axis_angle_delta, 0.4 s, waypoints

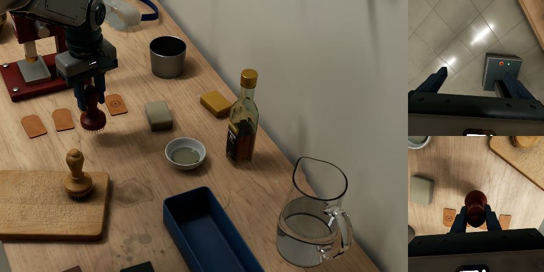R 535 -565 109, -1 -2 -100, -84 54 0, 31. L 451 378 193, 0 0 -100, 0 -100 0, 110. Camera -313 -1050 903, 71 20 -68, 32 -95 5

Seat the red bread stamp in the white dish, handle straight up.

right position: 0.6 -13.4 2.7; rotation: -0.04 0.03 1.00 4.0; gripper: 0.0
left position: 0.0 -0.1 0.0; rotation: 0.56 -0.79 0.27 0.1
